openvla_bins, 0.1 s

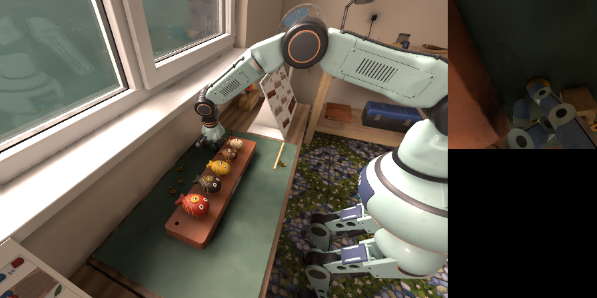R -31 -10 905, 12 60 79, -44 -68 59, 28, tips 0 34 130, 9 12 154, -16 8 155. Base. Camera 592, -1 -78 -63

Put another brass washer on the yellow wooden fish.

126 130 125 128 128 128 57 128 128 128 128 128 128 128 128 128 128 128 128
